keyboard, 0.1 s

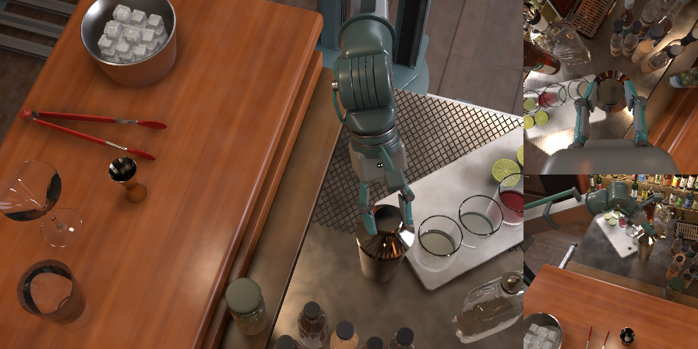R 108 1065 426, 15 82 -56, -97 0 -26, 44. Base. Camera 1296, -7 90 43, 100 8 0

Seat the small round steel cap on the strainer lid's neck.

> f2 x9
